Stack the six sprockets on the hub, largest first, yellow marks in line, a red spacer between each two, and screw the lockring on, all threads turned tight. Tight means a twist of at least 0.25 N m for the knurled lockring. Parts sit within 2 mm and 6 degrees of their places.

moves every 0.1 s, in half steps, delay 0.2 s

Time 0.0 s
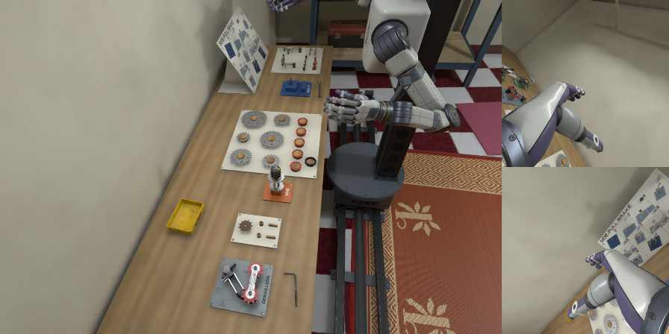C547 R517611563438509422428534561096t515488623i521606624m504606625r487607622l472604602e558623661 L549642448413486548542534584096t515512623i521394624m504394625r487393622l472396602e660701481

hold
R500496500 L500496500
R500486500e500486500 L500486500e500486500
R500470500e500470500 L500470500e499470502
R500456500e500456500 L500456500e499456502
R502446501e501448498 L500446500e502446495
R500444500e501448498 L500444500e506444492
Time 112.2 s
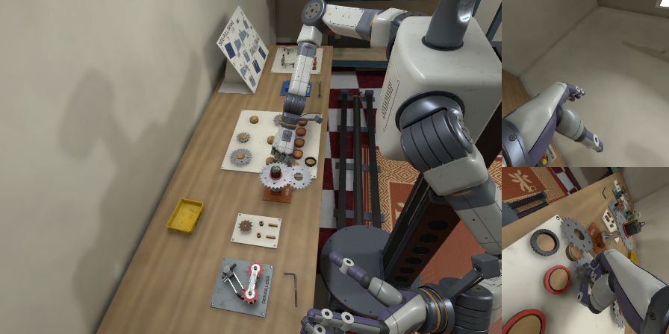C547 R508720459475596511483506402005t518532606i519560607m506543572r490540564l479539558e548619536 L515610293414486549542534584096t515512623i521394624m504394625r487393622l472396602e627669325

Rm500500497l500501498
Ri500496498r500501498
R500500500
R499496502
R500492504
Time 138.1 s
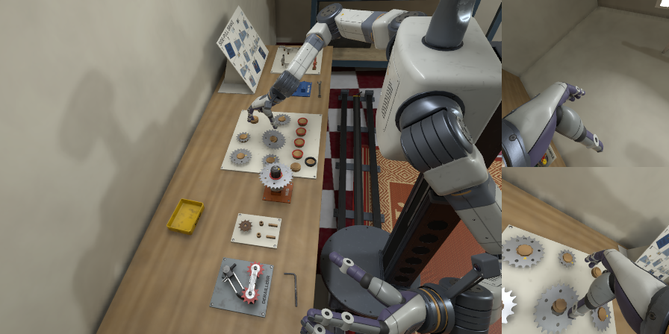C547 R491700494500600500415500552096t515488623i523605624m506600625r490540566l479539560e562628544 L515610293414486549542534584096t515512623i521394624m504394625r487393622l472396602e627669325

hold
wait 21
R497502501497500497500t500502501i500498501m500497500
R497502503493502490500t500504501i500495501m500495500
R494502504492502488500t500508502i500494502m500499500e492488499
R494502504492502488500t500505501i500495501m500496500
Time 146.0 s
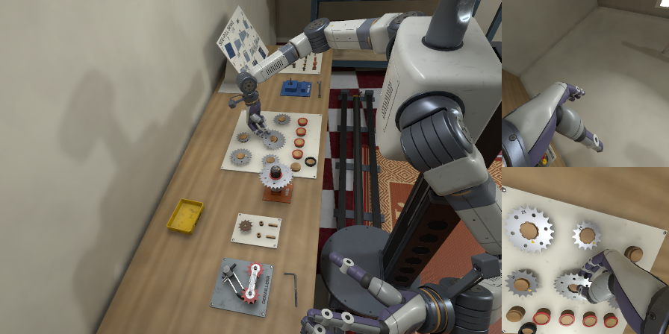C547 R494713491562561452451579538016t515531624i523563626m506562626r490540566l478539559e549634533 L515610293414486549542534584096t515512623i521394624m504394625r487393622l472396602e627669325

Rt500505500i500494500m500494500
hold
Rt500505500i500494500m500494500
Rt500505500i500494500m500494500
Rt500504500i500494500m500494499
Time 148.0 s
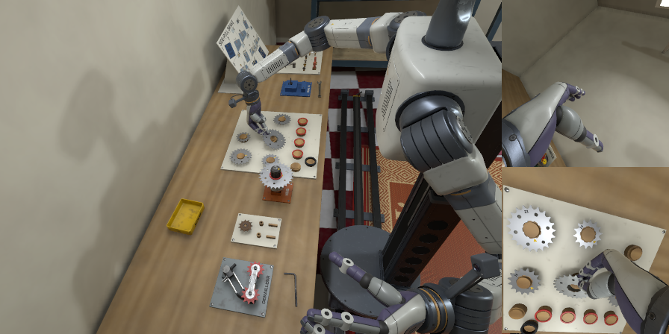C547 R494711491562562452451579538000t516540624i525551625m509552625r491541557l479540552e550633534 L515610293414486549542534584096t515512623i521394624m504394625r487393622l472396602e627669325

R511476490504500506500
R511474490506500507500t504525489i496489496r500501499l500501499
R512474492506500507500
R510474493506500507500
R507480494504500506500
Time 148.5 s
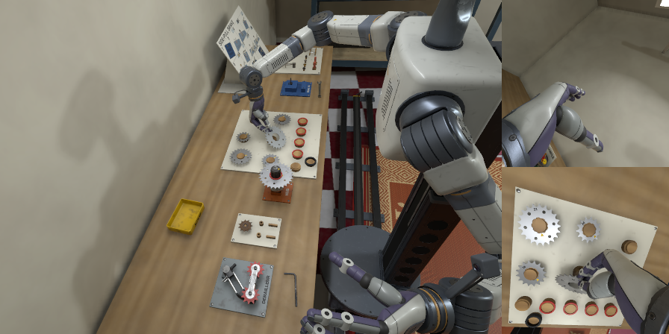C547 R497705488559566454448575540000t516540624i525551625m508552625r490542556l478542551e554629538 L515610293414486549542534584096t515512623i521394624m504394625r487393622l472396602e627669325

R503488497
hold
hold
hold
hold
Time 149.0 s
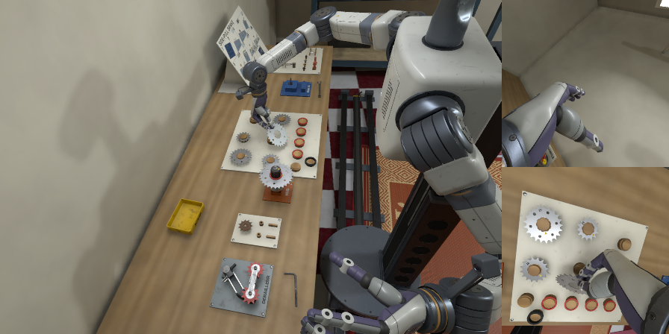C547 R499701488557569455445572542000t516540624i525551626m508551625r490542556l478542551e555628539 L515610293414486549542534584096t515512623i521394624m504394625r487393622l472396602e627669325

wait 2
R499484497507496510500
R499470497513494519500
R498458495519492526500
R502460496519490526500
R502466496517488525500e510474511
R503478497514488526500t505526488r500501500
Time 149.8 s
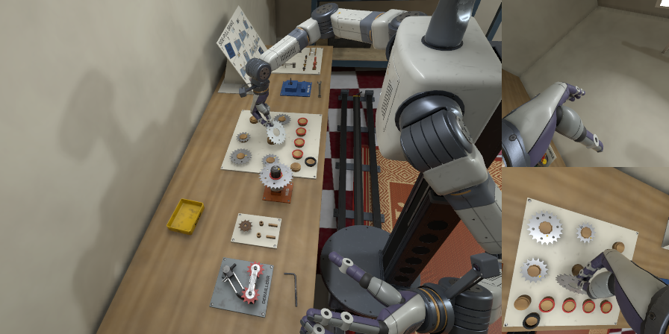C547 R498696487549580465435560546000t516540624i525551626m508551625r490542556l478542551e557624542 L515610293414486549542534584096t515512623i521394624m504394625r487393622l472396602e627669325

R502484496514486528500
R505490498514486528500
R505490498514484528500
R505492498513484525500
R505492498513484525500
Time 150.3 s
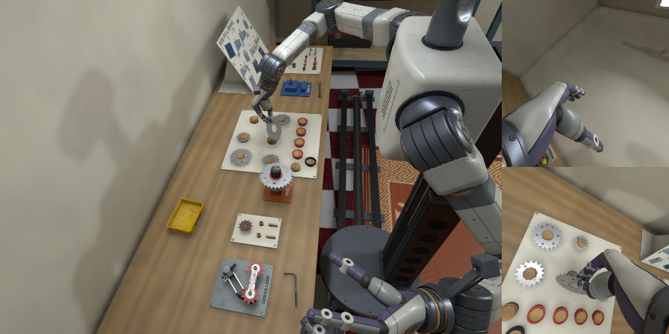C547 R498692487531593481418536544000t516540624i525551626m508551625r490543556l478542551e562621545 L515610293414486549542534584096t515512623i521394624m504394625r487393622l472396602e627669325

R507494499512486527500
R507496499512486527500
R507498499512484527500
R507498499511484529500
R509500500509484528500e528504511
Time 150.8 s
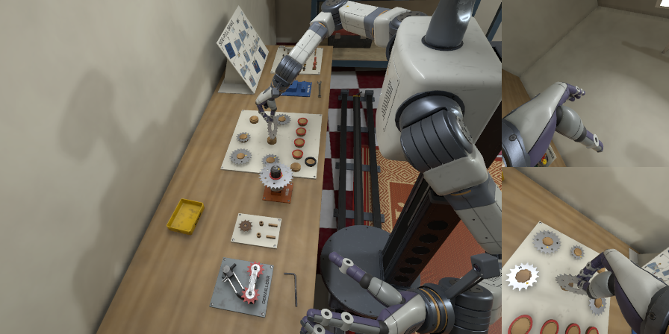C547 R499690488512599494408514536000t516540624i525551626m508551625r490543556l478542551e566621547 L515610293414486549542534584096t515512623i521394624m504394625r487393622l472396602e627669325

R509502500507484529500
R509502500504484530500
R509504500502484529500
R509504500502484529500
R509506500504484530500
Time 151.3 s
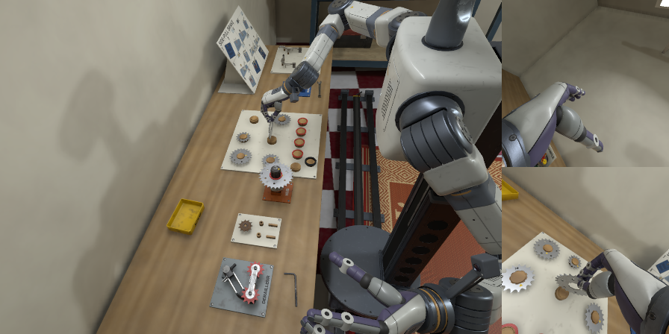C547 R500691488485599501403485521000t516540624i525551626m508551625r490543556l478542551e576624550 L515610293414486549542534584096t515512623i521394624m504394625r487393622l472396602e627669325

R509508500504484530500
R511508500504482530500
R510510502504482530500
R508510501504482530500
R508512501502484529500
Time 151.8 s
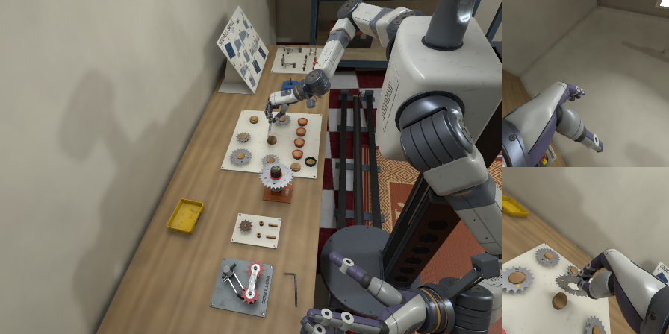C547 R501692487460592500409460506000t516540624i525551626m508551625r490543556l478542551e586628552 L515610293414486549542534584096t515512623i521394624m504394625r487393622l472396602e627669325

R510516502502488529500e517516497
R513524501501492531500e509522495
R511532500500496533500
R513536501499498530500
R512534499498500528500
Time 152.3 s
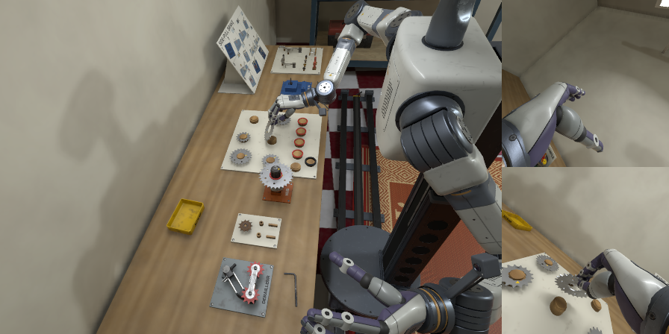C547 R503695488440580497420440496000t516540624i525551626m508551625r490543556l478542551e590631552 L515610293414486549542534584096t515512623i521394624m504394625r487393622l472396602e627669325

R512530499497500525500
R507520499499500517500
hold
hold
hold
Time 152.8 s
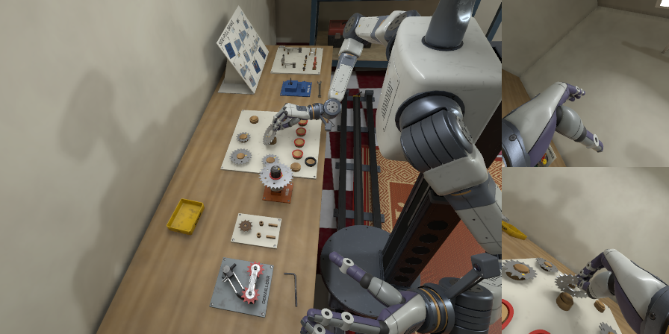C547 R505703488424564495436423496000t517540624i525551626m508551625r490543556l478542551e589641548 L515610293414486549542534584096t515512623i521394624m504394625r487393622l472396602e627669325

hold
hold
hold
R490498498
R485496495
R488502497
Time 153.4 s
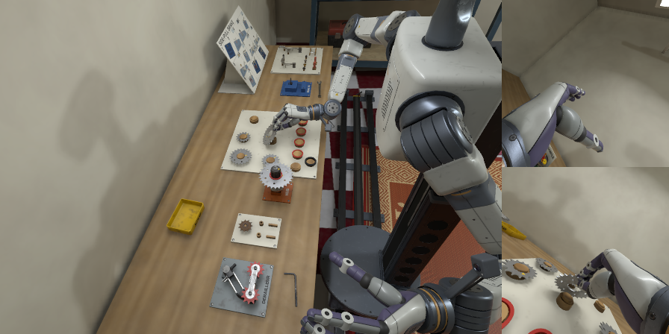C547 R504703488424564496436423496000t517540624i525551626m508551625r490543556l478542551e589641548 L515610293414486549542534584096t515512623i521394624m504394625r487393622l472396602e627669325

R501510498
R509514500
R512514499499500502500
R511516500499500506500
R511518500499500506500
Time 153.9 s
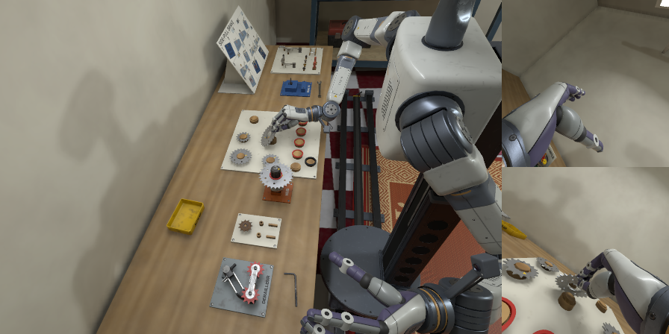C547 R504705487423564495436423496000t517540624i525551626m508551625r490543556l478542551e588642547 L515610293414486549542534584096t515512623i521394624m504394625r487393622l472396602e627669325

R513516501499500506500
R511514500500500504500
R509514500
R509514500t505527487i496490495
R506512501
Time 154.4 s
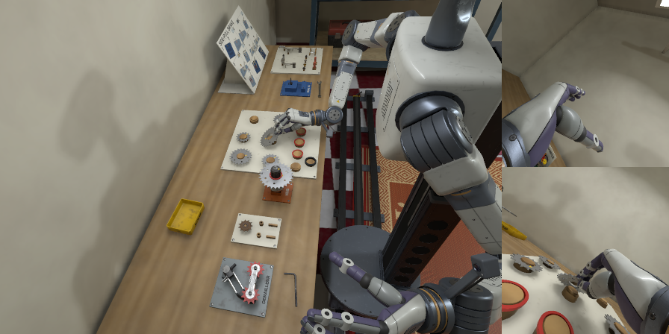C547 R507708487420560495440420497000t517540624i525551626m508551625r490543556l478542551e589645546 L515610293414486549542534584096t515512623i521394624m504394625r487393622l472396602e627669325

R506512501
R504510500
R504512500
R504512500
R506512501
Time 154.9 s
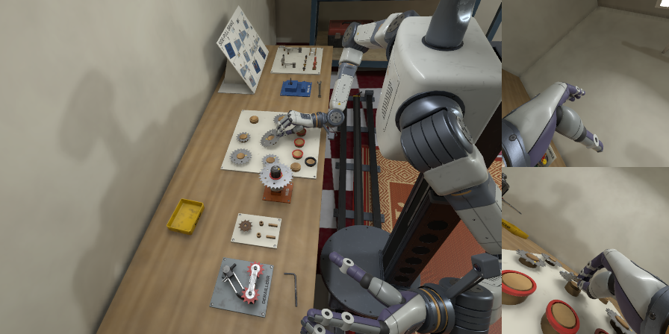C547 R508711487420560495440420497000t517539624i523552625m508551625r490543556l478542551e589647545 L515610293414486549542534584096t515512623i521394624m504394625r487393622l472396602e627669325

hold
hold
hold
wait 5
Rt503521491i498493497m497489495
Rt501507498i500497499m499497499
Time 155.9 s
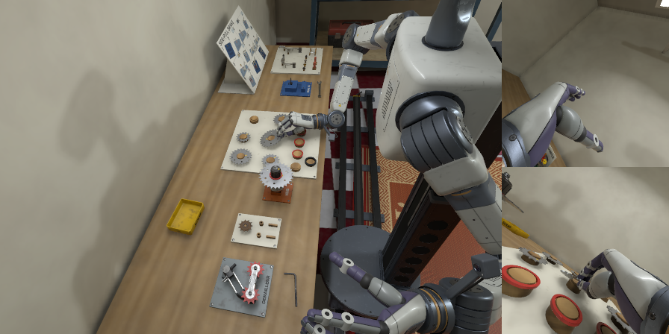C547 R509712487420560495441420497000t517539624i523552625m508552625r490543556l478542551e589648545 L515610293414486549542534584096t515512623i521394624m504394625r487393622l472396602e627669325

Rt500499500i500501500m500501500
Rt500497500i500503500m501503500
Rt500496500i500505500m501505500
Rt499492499i501510499m501511499r500498503l500498504
Ri500508500m499508500r500498506l500499503
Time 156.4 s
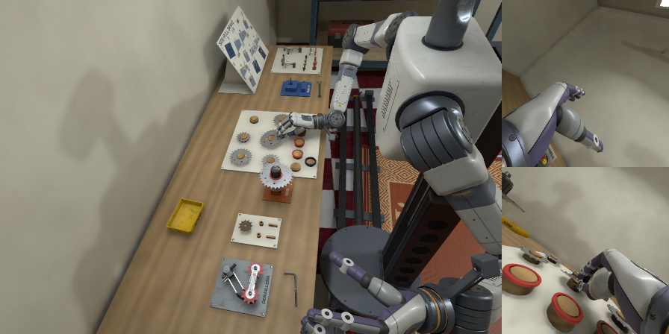C547 R509713487420560495440420497005t516535625i524555625m509555625r490543556l478542551e589648545 L515610293414486549542534584096t515512623i521394624m504394625r487393622l472396602e627669325

Rt499497499i500504500r500498506l501498505
Rt499500500m498500500r500500502l501500503
R506498501r500500502l500500503
R513498501m499500500r500500502l500500502e499494502
R517500501
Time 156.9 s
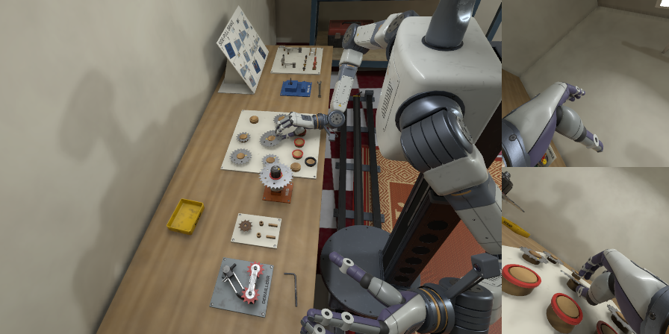C547 R509712487420560495440420497018t515529624i524562625m507562625r490541562l478540557e589647545 L515610293414486549542534584096t515512623i521394624m504394625r487393622l472396602e627669325

R517500501r500500502l500500501
R518500499r500500502l500500501
R517498501t500499500i500501500m500501500
R514492502500500496500t500501500
R513484501501500487500t500498500i500504500m500503500l501499501
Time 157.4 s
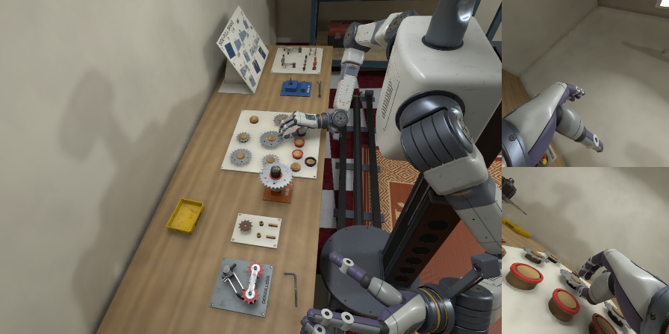C547 R514712488420560495440420497018t515529624i524562625m506563625r490541565l478540559e590646546 L515610293414486549542534584096t515512623i521394624m504394625r487393622l472396602e627669325

R506472501501500478500
R500466500502500470500t500496500i500505500m500504500
R492470499500504465500
R483480499499508464500t500496500i500504500m500504500
R474490499497510463500m500503500
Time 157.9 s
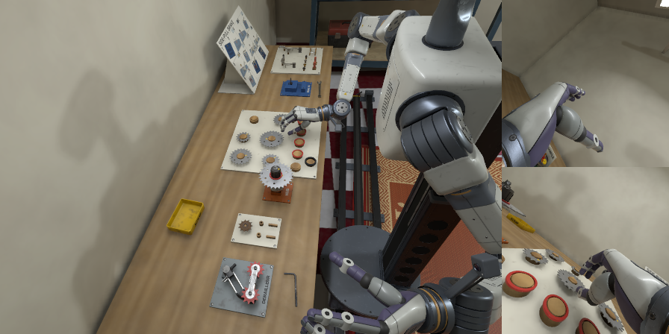C547 R515707488434575497425434497027t515526624i524568625m506567625r490541566l479539560e594637550 L515610293414486549542534584096t515512623i521394624m504394625r487393622l472396602e627669325

R470496499498512462500t500495500i500504500m500505500
R466500498498512462500
R466500498498512462500t500495500i500504500m500504500e450488495
R465500500498514462500
R465500500498514462500t500496500i500504500m500504500
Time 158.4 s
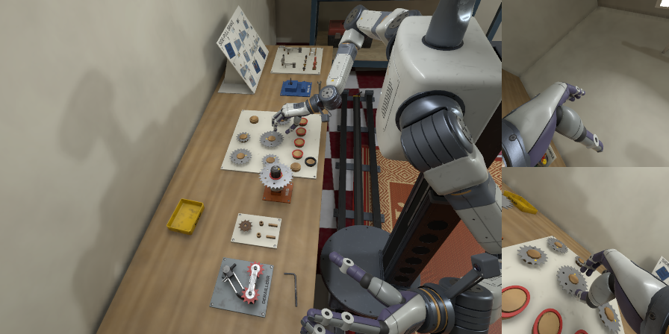C547 R508706488461592500408461506038t515520624i524573625m506574625r490541566l479539560e588633550 L515610293414486549542534584096t515512623i521394624m504394625r487393622l472396602e627669325

R465502500498514462500
R465502500497512463500t501496500i500504500m500504500
R470502499498512466500
R474502499498510471500t500498500
R485500500499506482500
